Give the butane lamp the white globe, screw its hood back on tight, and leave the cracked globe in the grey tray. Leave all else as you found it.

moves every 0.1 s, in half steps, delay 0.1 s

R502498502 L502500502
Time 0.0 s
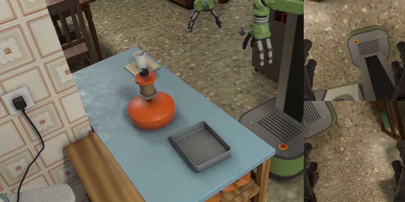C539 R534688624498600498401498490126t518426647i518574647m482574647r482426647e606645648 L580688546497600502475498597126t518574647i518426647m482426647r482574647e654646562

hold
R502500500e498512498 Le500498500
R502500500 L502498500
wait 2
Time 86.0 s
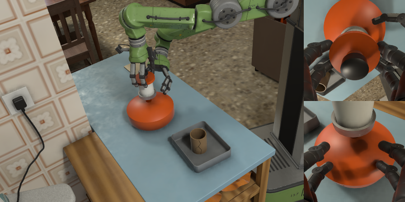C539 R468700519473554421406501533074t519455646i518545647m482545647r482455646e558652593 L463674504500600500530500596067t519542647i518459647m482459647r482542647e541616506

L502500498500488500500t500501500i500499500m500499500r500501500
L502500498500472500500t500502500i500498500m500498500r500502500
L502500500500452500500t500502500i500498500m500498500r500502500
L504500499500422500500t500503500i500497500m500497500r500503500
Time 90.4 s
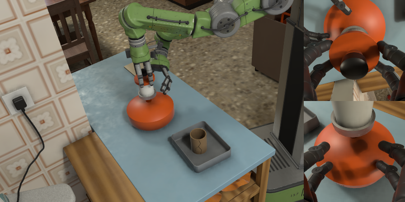C539 R468700519473554421406501533074t519455646i518545647m482545647r482454647e558652594 L463674504500600500500500400066t519541646i518459646m482459647r482541646e540624506

L504498499500618500500
L504498499500618500500
L504498499500618500500
L504498499500616500500
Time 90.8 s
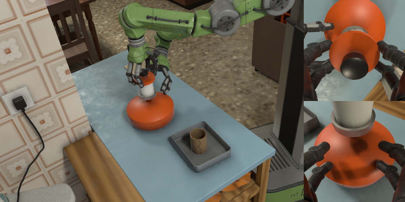C539 R468700519473554421406501533074t519455646i518545647m482545647r482454647e558652594 L463674504500600501426500433066t519541646i518459646m482459647r482541646e540622506

L503498497498618500500
Rr500505500 L503498497500618502500
L503498497500618502500
L503498497500618500500
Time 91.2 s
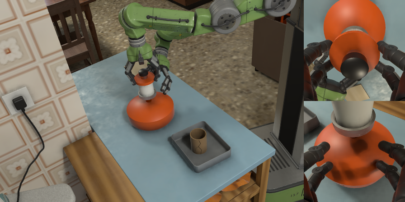C539 R468700519473554421406501533074t519455646i518545647m482545647r482454647e558652593 L463674504500600501401500510066t519541647i518459646m482459647r482541646e540621506

Re500498498 L503498497498618500500e498494500
L502498498500618500500
L502498498500616500500
L502498498500612502500
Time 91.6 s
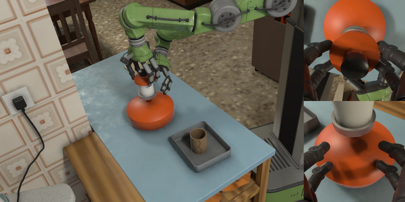C539 R468700519473554421406501533074t519455646i518545647m482545647r482455646e558652593 L463674504500600500440500580066t520541647i518460646m482460647r482541646e540619506

L502498500500606502500
L502498500500592500500m501513498r501484498
L502500500500572500500t498490499i501513499m501513498
L502498500500544500500
